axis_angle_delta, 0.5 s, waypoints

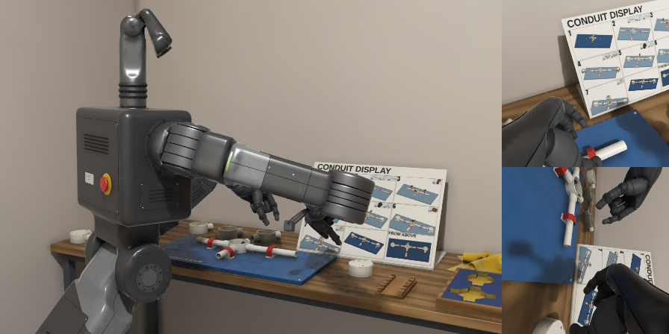R 521 -118 103, 63 -12 -77, 22 98 3, 32, tips 15 15 124, 15 79 125, 6 44 74, -10 41 66, -21 39 60. L 476 90 126, 18 -43 -89, -91 -41 1, 31, tips 15 -15 125, 15 -79 125, 6 -44 74, -10 -40 66, -22 -39 59. Base. Camera -590 -1275 540, 58 80 -15, 81 -59 -1

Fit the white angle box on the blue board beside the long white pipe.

right position: -0.1 0.2 0.1; rotation: -0.99 -0.15 0.00 0.1; gripper: 3.2; thumb: 0.0 0.1 0.0; index: 0.0 0.0 0.0; middle: 0.0 0.0 0.0; ring: 0.0 0.0 0.0; little: 0.0 0.0 0.0
left position: -0.1 0.2 0.0; rotation: -0.93 -0.35 -0.11 0.3; gripper: 3.2; thumb: 0.0 0.0 0.0; index: 0.0 0.0 0.0; middle: 0.0 0.0 0.0; ring: 0.0 0.0 0.0; little: 0.0 0.0 0.0
base: 0.9 -3.5 5.0
